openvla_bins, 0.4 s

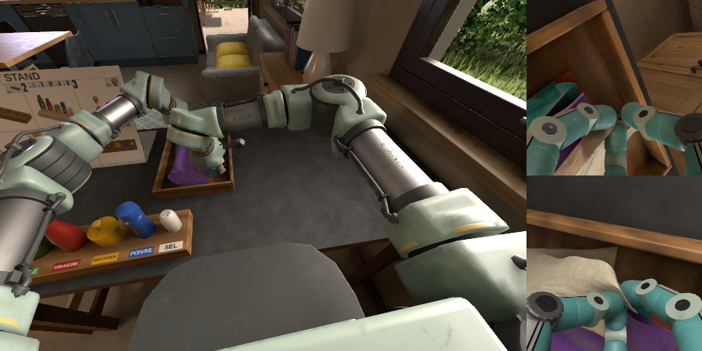R -153 -38 611, -4 23 97, -28 93 -24, 0, tips 0 -1 139, 10 8 148, -7 5 146. L -283 -196 736, 6 10 99, -24 -96 11, 5, tips 0 15 147, 8 -3 146, -8 -3 146. Base. Head -10 48. Camera 477, 0 -66 -75

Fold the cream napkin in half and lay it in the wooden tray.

127 128 129 128 128 128 0 128 128 128 128 128 128 128 128 128 125 129 129 128 128 128 0 128 128 128 128 128 128 128 128 128 128 128 128 128 128
